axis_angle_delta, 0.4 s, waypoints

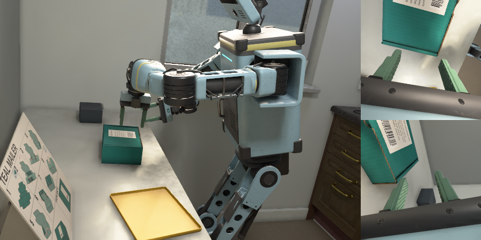R 416 -146 143, 95 10 -30, 30 2 95, 50. L 468 63 168, 4 0 -100, -99 -9 -4, 70. Base. Camera 479 1392 636, -14 -94 -31, -99 10 13

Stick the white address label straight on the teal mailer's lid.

done
